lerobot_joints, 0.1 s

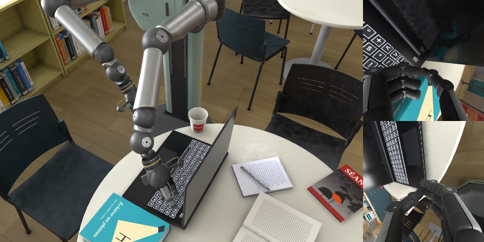R joints 100 11 -116 99 -26 4 -86, 495 166 109, 5 62 -78, -5 -78 -62, 0, tips 0 -8 144, 23 2 146, 0 6 148, -23 2 146. L joints 94 -14 133 50 9 35 63, 783 423 88, 28 60 -75, 64 47 61, 0, tips 0 1 144, 23 -11 108, 0 -12 109, -23 -11 108. Torso joints 642. Camera 1212 692 1014, -61 -33 -72, -46 89 -2
{"right_j1.pos": 99.6, "right_j2.pos": 11.4, "right_j3.pos": -116.3, "right_j4.pos": 99.1, "right_j5.pos": -26.1, "right_j6.pos": 3.5, "right_j7.pos": -86.4, "right_grip.pos": 0, "right_thumb_x.pos": 0.0, "right_thumb_y.pos": -8.3, "right_thumb_z.pos": 144.4, "right_index_x.pos": 23.0, "right_index_y.pos": 2.0, "right_index_z.pos": 145.6, "right_middle_x.pos": 0.0, "right_middle_y.pos": 6.1, "right_middle_z.pos": 147.7, "right_ring_x.pos": -23.0, "right_ring_y.pos": 2.2, "right_ring_z.pos": 146.0, "left_j1.pos": 93.6, "left_j2.pos": -14.1, "left_j3.pos": 132.5, "left_j4.pos": 49.8, "left_j5.pos": 9.5, "left_j6.pos": 35.3, "left_j7.pos": 63.5, "left_grip.pos": 0, "left_thumb_x.pos": 0.0, "left_thumb_y.pos": 1.1, "left_thumb_z.pos": 144.5, "left_index_x.pos": 23.0, "left_index_y.pos": -11.3, "left_index_z.pos": 108.3, "left_middle_x.pos": 0.0, "left_middle_y.pos": -12.4, "left_middle_z.pos": 108.8, "left_ring_x.pos": -23.0, "left_ring_y.pos": -11.3, "left_ring_z.pos": 108.3, "t1.pos": 642.1}

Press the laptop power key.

{"right_j1.pos": 99.6, "right_j2.pos": 11.4, "right_j3.pos": -116.3, "right_j4.pos": 99.2, "right_j5.pos": -26.1, "right_j6.pos": 3.5, "right_j7.pos": -86.4, "right_grip.pos": 0, "right_thumb_x.pos": 0.0, "right_thumb_y.pos": -6.7, "right_thumb_z.pos": 142.9, "right_index_x.pos": 23.0, "right_index_y.pos": 1.9, "right_index_z.pos": 145.5, "right_middle_x.pos": 0.0, "right_middle_y.pos": 2.7, "right_middle_z.pos": 146.2, "right_ring_x.pos": -23.0, "right_ring_y.pos": 1.7, "right_ring_z.pos": 145.3, "left_j1.pos": 91.1, "left_j2.pos": -12.0, "left_j3.pos": 132.0, "left_j4.pos": 48.2, "left_j5.pos": 9.2, "left_j6.pos": 33.4, "left_j7.pos": 63.2, "left_grip.pos": 0, "left_thumb_x.pos": 0.0, "left_thumb_y.pos": 0.3, "left_thumb_z.pos": 144.9, "left_index_x.pos": 23.0, "left_index_y.pos": -10.9, "left_index_z.pos": 108.5, "left_middle_x.pos": 0.0, "left_middle_y.pos": -12.0, "left_middle_z.pos": 108.6, "left_ring_x.pos": -23.0, "left_ring_y.pos": -10.9, "left_ring_z.pos": 108.5, "t1.pos": 642.2}
